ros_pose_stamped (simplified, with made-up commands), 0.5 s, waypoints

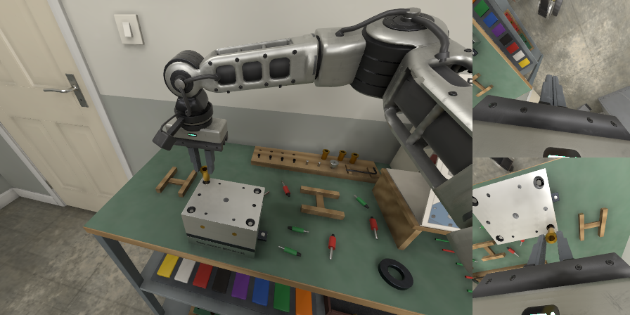R 476 -85 159, 8 -5 -100, 57 82 0, 22. L 334 260 224, 0 0 -100, -19 98 0, 0. Base. Head -21 36. Camera 122 -31 444, 75 -28 -59, -35 -94 0
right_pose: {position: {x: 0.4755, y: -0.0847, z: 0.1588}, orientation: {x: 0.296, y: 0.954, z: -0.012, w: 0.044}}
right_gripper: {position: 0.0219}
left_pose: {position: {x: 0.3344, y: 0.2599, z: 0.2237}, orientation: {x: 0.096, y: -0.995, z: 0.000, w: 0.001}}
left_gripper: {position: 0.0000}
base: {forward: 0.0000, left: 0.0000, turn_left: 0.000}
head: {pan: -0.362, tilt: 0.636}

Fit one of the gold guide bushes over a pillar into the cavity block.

right_pose: {position: {x: 0.4757, y: -0.0848, z: 0.1587}, orientation: {x: 0.297, y: 0.955, z: -0.004, w: -0.006}}
right_gripper: {position: 0.0000}
left_pose: {position: {x: 0.3343, y: 0.2596, z: 0.2239}, orientation: {x: 0.096, y: -0.995, z: 0.000, w: 0.001}}
left_gripper: {position: 0.0050}
base: {forward: 0.0000, left: -0.0001, turn_left: 0.000}
